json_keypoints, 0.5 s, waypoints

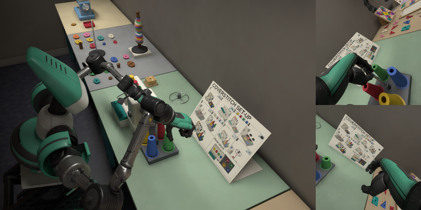R 520 -380 323, 1 0 -100, 100 0 1, 45, tips 15 17 124, 24 77 126, 6 77 125, -10 41 66, -21 40 59. L 533 -138 196, 17 -18 -97, -69 68 -25, 0, tips 16 -38 124, 24 -53 126, 7 -53 126, -10 -43 56, -21 -41 52. Base. Camera 181 -949 1008, 32 71 -63, 91 -41 0
{"right": {"points": [518.5, -379.9, 443.1, 487.3, -379.5, 322.7, 552.2, -379.7, 323.4], "thumb": [14.7, 16.9, 124.3], "index": [23.7, 77.0, 125.6], "middle": [6.2, 76.7, 125.2], "ring": [-9.7, 40.7, 66.3], "little": [-21.4, 39.5, 59.2]}, "left": {"points": [511.9, -116.5, 311.8, 525.8, -131.3, 193.1, 539.8, -145.1, 198.2], "thumb": [16.0, -37.8, 124.3], "index": [24.5, -52.8, 125.5], "middle": [6.6, -53.4, 125.7], "ring": [-9.7, -42.6, 56.3], "little": [-21.4, -41.2, 51.6]}, "base": [0.0, 0.0, 0.000]}

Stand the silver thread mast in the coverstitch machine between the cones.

{"right": {"points": [518.4, -380.0, 443.1, 487.2, -379.7, 322.7, 552.1, -379.8, 323.4], "thumb": [14.7, 17.0, 124.3], "index": [23.9, 77.4, 125.6], "middle": [6.1, 76.7, 125.2], "ring": [-9.7, 40.7, 65.9], "little": [-21.2, 39.5, 58.8]}, "left": {"points": [511.2, -116.7, 309.7, 525.3, -131.8, 191.0, 539.0, -145.3, 196.1], "thumb": [16.0, -45.3, 121.7], "index": [22.8, -48.0, 123.6], "middle": [6.4, -50.1, 124.3], "ring": [-9.8, -42.7, 56.1], "little": [-21.0, -41.2, 51.9]}, "base": [0.0, -0.1, 0.000]}
